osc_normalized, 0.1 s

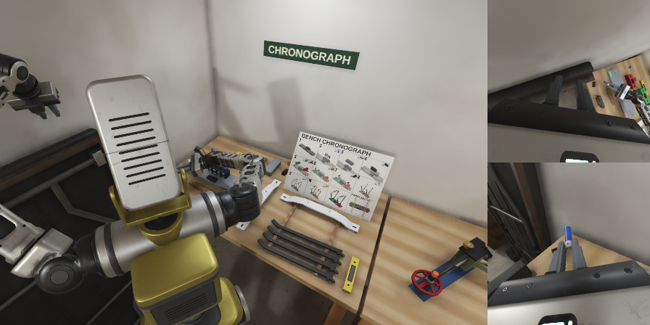R 612 -128 105, 34 90 -27, 94 -30 16, 13. L 518 236 539, 57 0 -82, 0 -100 0, 26. Base. Camera -395 -17 886, 72 -34 -61, -43 -90 -1

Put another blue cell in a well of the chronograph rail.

[-0.056, -0.045, 0.070, -0.087, -0.125, 0.146, 0.84, 0.000, 0.000, 0.000, 0.000, 0.000, 0.000, 0.52, 0.000, 0.000, 0.000]
